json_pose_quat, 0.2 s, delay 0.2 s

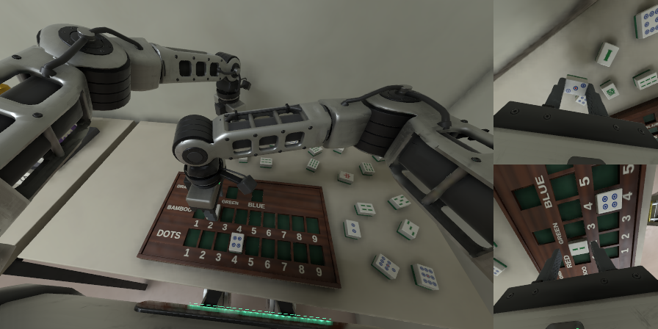R 297 100 64, 0 0 -100, -100 4 0, 56. L 587 101 64, 1 0 -100, -74 -68 0, 39. Base. Head 5 50. Camera 117 7 441, 64 5 -77, 9 -100 0
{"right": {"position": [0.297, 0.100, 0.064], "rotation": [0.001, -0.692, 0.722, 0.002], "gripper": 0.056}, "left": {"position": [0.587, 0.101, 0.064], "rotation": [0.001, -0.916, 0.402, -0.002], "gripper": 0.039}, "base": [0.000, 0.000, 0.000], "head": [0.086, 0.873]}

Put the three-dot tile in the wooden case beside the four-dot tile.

{"right": {"position": [0.328, 0.025, 0.076], "rotation": [0.000, -0.692, 0.722, 0.002]}, "left": {"position": [0.528, 0.097, 0.081], "rotation": [-0.001, -0.884, 0.468, 0.000], "gripper": 0.030}, "head": [0.085, 0.871]}
